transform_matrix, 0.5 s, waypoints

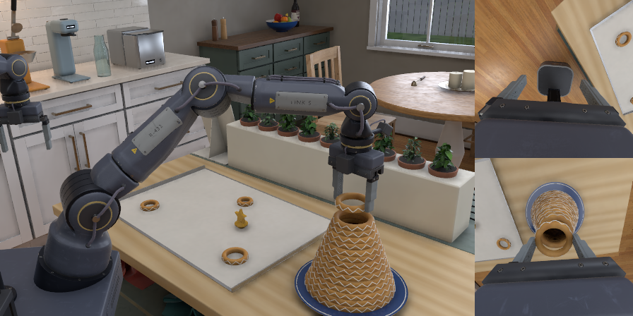R 57 -767 235, 1 0 -100, -82 -57 -1, 74. L 443 49 275, 0 0 -100, 0 -100 0, 110. Base. Camera -877 -462 728, 93 -5 -37, -8 -100 -4
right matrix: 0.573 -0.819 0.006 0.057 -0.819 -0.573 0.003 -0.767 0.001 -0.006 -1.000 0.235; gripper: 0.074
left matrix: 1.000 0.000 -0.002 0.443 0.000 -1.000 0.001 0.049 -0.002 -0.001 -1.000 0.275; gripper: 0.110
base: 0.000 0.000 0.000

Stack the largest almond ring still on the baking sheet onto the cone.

right matrix: 0.573 -0.819 0.004 0.054 -0.819 -0.573 0.000 -0.769 0.002 -0.003 -1.000 0.230; gripper: 0.064
left matrix: 1.000 0.000 -0.001 0.443 0.000 -1.000 0.001 0.049 -0.001 -0.001 -1.000 0.275
